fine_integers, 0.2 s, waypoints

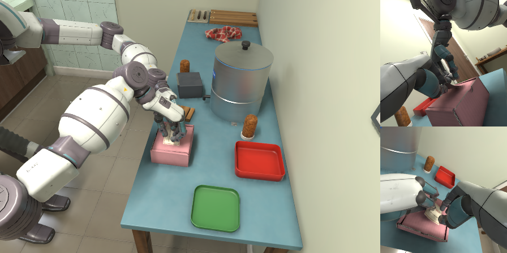R 797 -37 113, -2 0 -100, 99 -12 -2, 13, tips 22 41 153, 30 75 154, 6 74 154. L 804 15 102, 42 -67 -62, -34 51 -79, 0, tips 21 -51 152, 30 -64 155, 6 -62 154. Base. Camera 915 -686 759, -6 73 -68, 99 11 4
79651,-3691,11260,-23366,-20760,231,1330,2150,4098,15303,2964,7502,15436,583,7433,15399,80442,1545,10220,-7450,25175,-12316,0,2121,-5123,15248,2995,-6363,15464,645,-6240,15376,0,0,0

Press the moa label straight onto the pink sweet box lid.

79658,-3755,11271,-23196,-20952,288,1371,2160,4093,15303,2965,7456,15437,578,7498,15443,80510,1497,10137,-7446,25214,-12266,0,2463,-7111,14454,2880,-4668,14693,664,-5837,15188,-71,-39,1
